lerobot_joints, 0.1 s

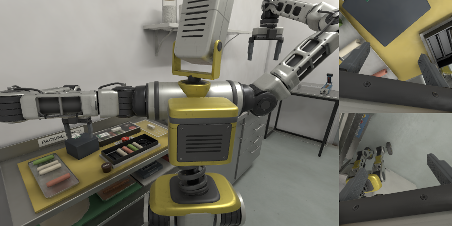R joints 7 136 20 93 -39 109 -163, 301 -356 481, 0 0 -100, 0 -100 0, 110. L joints 80 108 -86 117 -90 84 7, 265 483 137, 0 -1 -100, -4 -100 1, 90. Torso joints 460. Base. Camera -533 111 537, 94 -6 -35, -6 -100 0
{"right_j1.pos": 7.2, "right_j2.pos": 136.3, "right_j3.pos": 20.0, "right_j4.pos": 92.7, "right_j5.pos": -39.4, "right_j6.pos": 108.5, "right_j7.pos": -162.8, "right_grip.pos": 100, "left_j1.pos": 80.4, "left_j2.pos": 107.5, "left_j3.pos": -86.2, "left_j4.pos": 117.0, "left_j5.pos": -89.5, "left_j6.pos": 84.0, "left_j7.pos": 7.1, "left_grip.pos": 81, "t1.pos": 459.9, "forward.pos": 0.0, "left.pos": 0.0, "turn_left.pos": 0.0}

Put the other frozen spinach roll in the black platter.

{"right_j1.pos": 7.2, "right_j2.pos": 136.3, "right_j3.pos": 20.0, "right_j4.pos": 92.8, "right_j5.pos": -39.4, "right_j6.pos": 108.5, "right_j7.pos": -162.8, "right_grip.pos": 100, "left_j1.pos": 79.0, "left_j2.pos": 108.5, "left_j3.pos": -86.6, "left_j4.pos": 106.4, "left_j5.pos": -88.6, "left_j6.pos": 82.8, "left_j7.pos": 10.4, "left_grip.pos": 81, "t1.pos": 459.8, "forward.pos": 0.0, "left.pos": 0.0, "turn_left.pos": 0.0}
